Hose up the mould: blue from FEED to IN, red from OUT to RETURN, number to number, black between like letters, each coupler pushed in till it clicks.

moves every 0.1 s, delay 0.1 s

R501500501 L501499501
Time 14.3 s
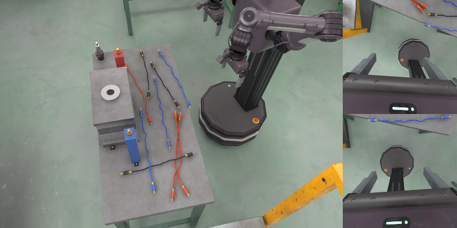C559 R548743526500600500454500589110e546661605 L564737440500600500455500589110e640665440

R501497501 L501497501
R501491501e500491499 L501491501e498491500
R501483501e499483499 L501483501e498483499
R501477502e500479499 L501477502e498478501
R500475502e501479500 L501475502e498477503
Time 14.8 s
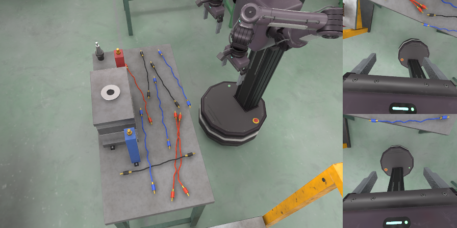C559 R549737526500600500454500589110e546657605 L564731439500600500455500589110e640661440

R500476501e501479499 L501475501e498478502
R501479501e500480499 L500478501e498480500
R501481501e500480499 L500480501e498480500
R501481501e499480499 L501481501e498480500
R501481501e498480498 L501481501e498481499
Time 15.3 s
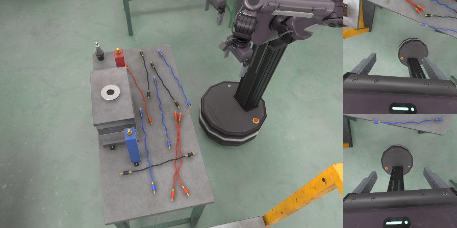C559 R548725526500600500454500589110e546645605 L563719440500600500455500589110e640650441

R501485501e497481498 L501485501e498482497
R501492501e497488498 L501492501e498489497
hold
hold
hold
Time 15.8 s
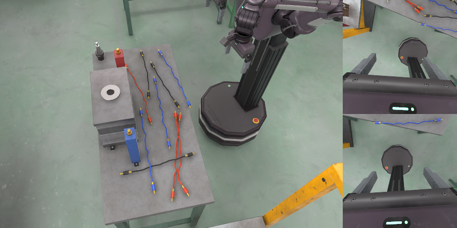C559 R549720526500600500455500589110e545638604 L564714439500600500455500589110e640643440

hold
hold
B503502500
B511506500
B520511500
B528516500
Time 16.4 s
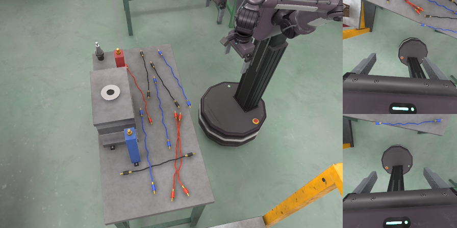C559 R548720525500600499454500589110e544638603 L563713439500600500455500589110e638643438

B535520500
B541523500
R501500499 B546525500
B549526499
B549527499
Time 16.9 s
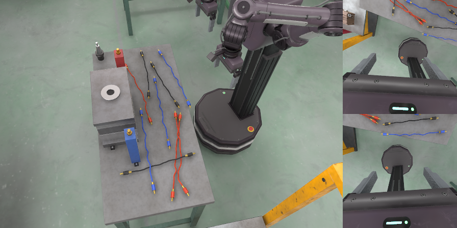C559 R534720505500600500455500589110e531638583 L549714418500600500455500589110e625643419

B549527500
L502499502 B547527500
B544525500
B539522500
B533518500
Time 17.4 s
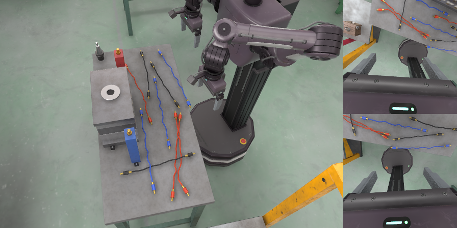C559 R517720479500600500455500589110e515638558 L532714393500600500455500589110e609643394

B525514500
B517509500
B508504500
hold
hold
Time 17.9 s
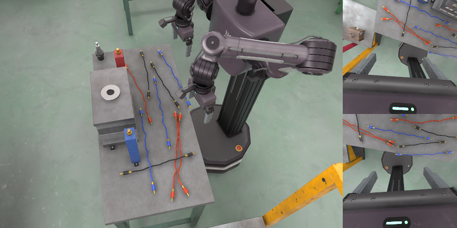C559 R509720467500600500455500589110e507638547 L524714381500600500455500589110e601643382

hold
hold
hold
hold
hold
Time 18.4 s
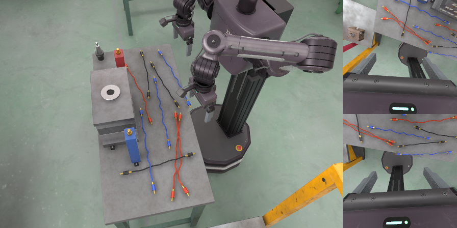C559 R510720468500600500455500589110e507638547 L525714382500600500455500589110e600643382

hold
hold
R500501501500502500500 L500500500
R497508497501512500500 L496505493499500503500
R494516493503524500494 L492511484498499505495
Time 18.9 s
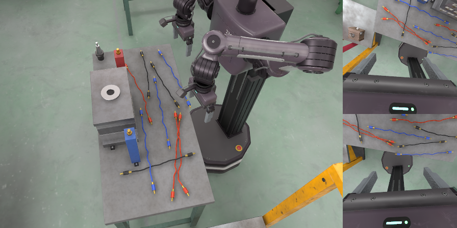C559 R509720468500600500456500590110e506638546 L524714382500600500455500589110e600643382

R492525488504536500500 L489516475498499508500
R491531485505545500490 L486518469497499510491
R491533484505548499500 L487517467496498511500
R491534485505549499492e476518468 L488514468495498511488
R492534487505550498500e476522472 L490512470494498512500
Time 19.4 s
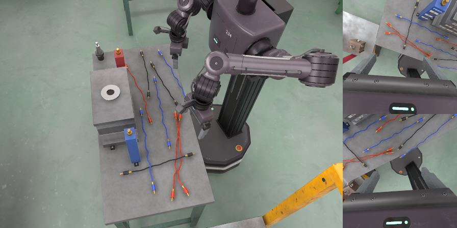C559 R505735461504600507524492597100e496643530 L518723367485599495453497588110e604650374

R492534487504549497496e474527478 L491510470494498512486
R492534486504549497500 L492510470495498511500
R492535485504549497496 L493510470495497510497
R493535484504549496500 L494510471495497510500
R493534484503549496497 L495510473495497511496
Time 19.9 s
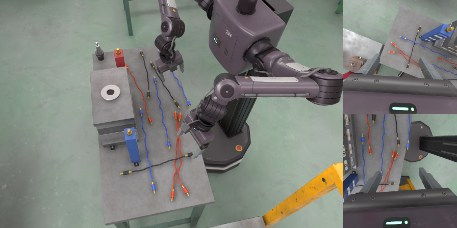C559 R500754452517598507592481535088e482658518 L513729349465593484450496586092e611661368

R492533485503549496500 L496512475496496511500
R492533484503548495496e484536500 L497514476496495510497
R492533483503548495500e487536500 L497515477496495509500
R491533483503548494496e489537501 L498518479497494509496
R490532483503549493500 L498521482497494509500
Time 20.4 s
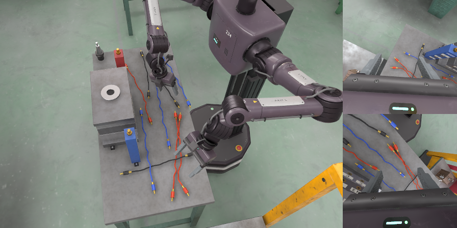C559 R495774442527596493580473447081e472679518 L510737334450583474444493583085e619676362

R489531482503548492496 L498523484497493509497
R489530483502547492500 L499525486498493508500
R489529484501547492496 L500528488499493507496e504531497
R489528485500547491500 L500529490499492507500e503527498
R489526487499544491500 L500528493499492506500e501521499
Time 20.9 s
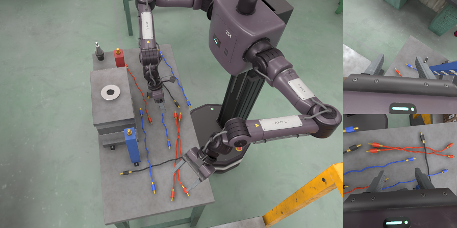C559 R489791431526592472501471404069e468700521 L509752324442573464436486575074e623695360

R493515493499527494500 L501517498499495503500
hold
hold
hold
hold
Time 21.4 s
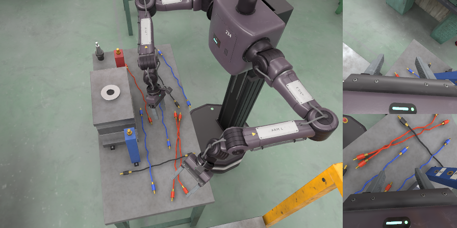C559 R486799428520590462459472413069e468709524 L508760322442570459431483570074e623699360

hold
L502498502
R502499502 L503497503
hold
hold
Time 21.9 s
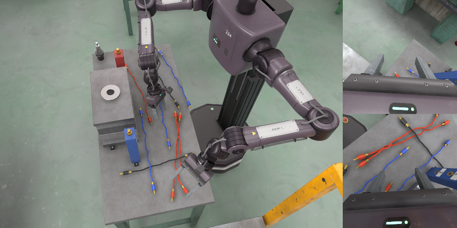C559 R486799428520590462460472413069e468709524 L508759322442570459431483570074e623698360

hold
R495510496498520496496 L501513499500496502497
R489521491497539492492 L499527497500492504494
R487524492496545491500e505529509 L497533499501491503500
R487521493495546492489 L496532500501490503490
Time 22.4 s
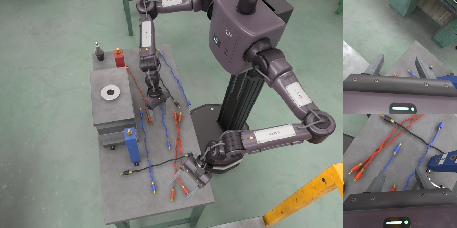C559 R483805425511588453428475435069e469715527 L508767321443568455426481565074e623704359

R488520496495546492500 L495532502501490502500
R487519499494545492496 L494531503501490501497
R487517501493545493500e511527503 L492530505501490500500
R488516504493545493496e511525499 L491529507501490499497
R488515506493544493500 L490528508502489498500
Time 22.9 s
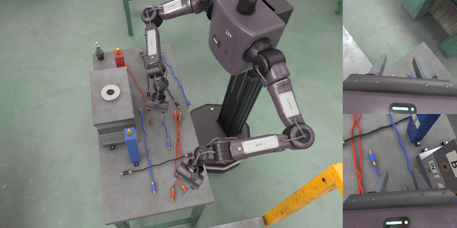C559 R476815423479583448402486517050e474731531 L504785322451569446416478549058e618728362

R488514509493544494497 L489527509502489497497
R489511512492544494500 L488525510503489496500
R489510515492545495496e519527496 L488525511503489496497
R489509517491545495500e520526495 L487524513504489496500
R489507517490544496497 L487523513505488496497
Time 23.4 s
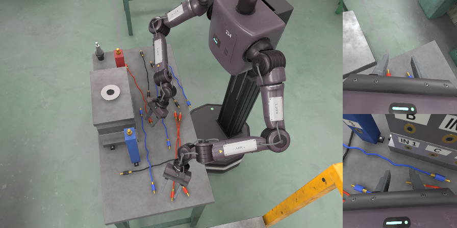C559 R469823429451581467449504586043e483746530 L497801327468575442406482529052e603745368

R490506519490544497500 L486522515505488495500
R490505521490545497497 L486521516505488495497
R491503522490544498500 L486520516505488495500
R491501523490544499496 L487520517506488495497
R491500523490544501500 L488519518507488495500
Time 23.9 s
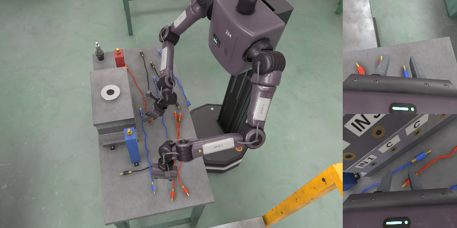C559 R463826440442581499532524592034e496760529 L488813334489583445401489504043e584755377

R492499523490544502497 L488518518507487495497
R493497523490544502500 L489517519506487496500
R494496523491542502500 L491515520506488497500
R495495519493535503500 L493513517505490497500
R497496514495526502500 L495509513504493498500
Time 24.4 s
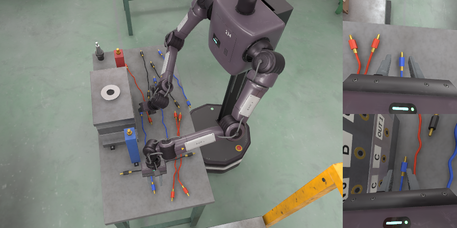C559 R459825452453583530587538533030e503765524 L482824344507589456402498480040e565757387

R499498508498514501500 L498504508
R500499503500504501497 L501500503501499500497
L501498501500500500497
L501498500500500500500
hold
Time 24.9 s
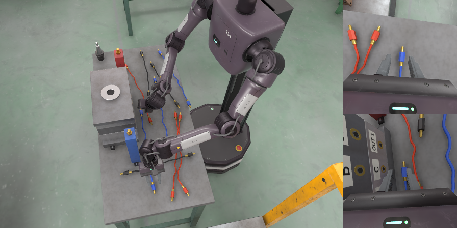C559 R458824455457583536590540516030e503765522 L481826347511591459403500475037e560756390

hold
R501499501
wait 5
L500499501
hold
L500499501
hold
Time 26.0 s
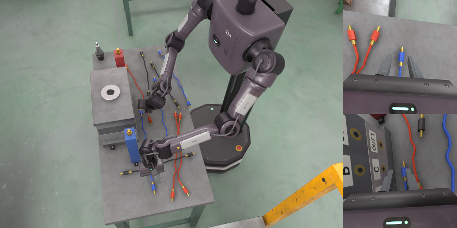C559 R458824455457583536590540516027e503765522 L480826346511591459403500475037e560756390

hold
R498508500499500500500 L500508499
R497516499 L498516498
R498520499 L498519498500501501500
R498519500 L499518499
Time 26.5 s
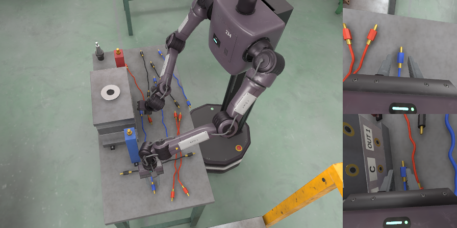C559 R457829455457583535590540516027e504765521 L479831346511591459403500475037e557755390

R500516500 L501516501
R501512501 L501511502
R501506501 L501505501
hold
hold
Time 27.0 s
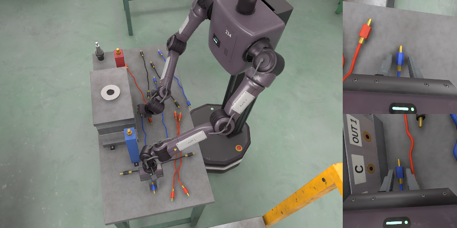C559 R457836454457583535590540516027e506766518 L479838345510591459403500476037e554754392

R500501501499500500473 L501499501500500500463
hold
hold
R500501501500500500500
hold
hold
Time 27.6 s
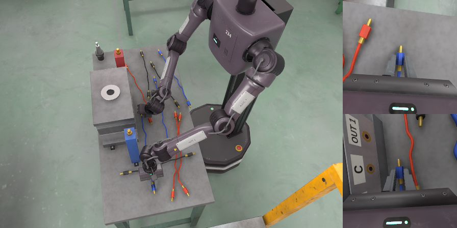C559 R457836454457583535590540515017e506766518 L479838345510591459403500476017e554754392

hold
hold
R503493501500499500500 L503491501499501500500
R506486501500497499500 L504483501499503500500
R512481500500492499500 L506479501498510500500
R519480500501486499500 L509478501496516500500e526505485
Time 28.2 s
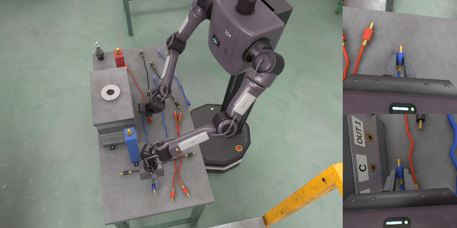C559 R458832454457584533590539519017e505766520 L480833345508590458402499480017e558755391

R520482499502481499500 L507478501494522501500
R516485496502478500500 L501479502494526503500
R507489493502477501500 L494479505495526505500
R499492491502478502500 L488477508496526507500
R495495489501478502500 L485475512498526508500
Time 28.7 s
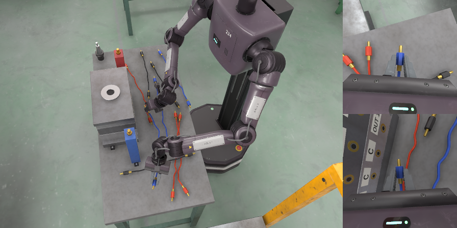C559 R466824452446583517576538553017e502765531 L480821346482585450403494525017e575756381

R495496486500477502500 L486475517500526508500
R498497484500476502500 L489475523502526507500e516488485
R501498482500475501500 L493475528503527505500
R503499480499474500500 L497476533505527503500
R505501479499473499500 L500477538506526501500
